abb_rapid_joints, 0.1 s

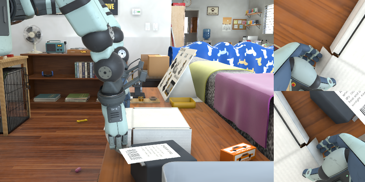R joints 113 17 22 99 11 -14 70, 483 -111 772, -7 79 -61, 17 -60 -78, 54, tips 13 6 105, 17 73 105, 4 72 105, -10 73 102. L joints 108 27 35 98 27 -14 61, 485 123 773, -7 -78 -62, -16 -60 78, 53, tips 12 -6 105, 18 -73 105, 3 -72 105, -11 -73 102. Torso joints 688. Base. Camera 522 -810 1018, 1 98 -19, 100 -1 0
T_ROB_R: MoveAbsJ [113.1,17.4,21.8,99.1,11.1,-14.2,69.8], vmax, fine, tool0;
T_ROB_R: g_MoveTo 53.6;
T_ROB_R: Set_thumb [12.7,6.2,104.6];
T_ROB_R: Set_index [17.4,72.7,105.2];
T_ROB_R: Set_middle [3.6,72.2,105.0];
T_ROB_R: Set_ring [-10.2,72.6,102.1];
T_ROB_L: MoveAbsJ [108.4,26.5,34.8,97.5,26.7,-14.0,61.1], vmax, fine, tool0;
T_ROB_L: g_MoveTo 53.5;
T_ROB_L: Set_thumb [12.3,-6.4,104.6];
T_ROB_L: Set_index [17.5,-72.8,105.3];
T_ROB_L: Set_middle [3.5,-72.2,105.4];
T_ROB_L: Set_ring [-10.7,-72.8,102.0];
Set_torso [688.0];
Set_base [0.0,0.0,0.0];

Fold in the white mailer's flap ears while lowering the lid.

T_ROB_R: MoveAbsJ [112.9,17.2,21.9,98.8,11.1,-14.3,69.9], vmax, fine, tool0;
T_ROB_R: g_MoveTo 53.2;
T_ROB_R: Set_thumb [12.7,6.3,104.6];
T_ROB_R: Set_index [18.5,71.7,105.2];
T_ROB_R: Set_middle [3.6,71.9,104.8];
T_ROB_R: Set_ring [-10.1,72.4,102.1];
T_ROB_L: MoveAbsJ [108.4,26.5,34.8,97.5,26.7,-14.1,61.0], vmax, fine, tool0;
T_ROB_L: g_MoveTo 53.0;
T_ROB_L: Set_thumb [12.4,-6.9,104.5];
T_ROB_L: Set_index [17.5,-71.4,105.3];
T_ROB_L: Set_middle [3.4,-72.4,105.4];
T_ROB_L: Set_ring [-10.2,-72.4,102.2];
Set_base [0.1,0.1,0.0];
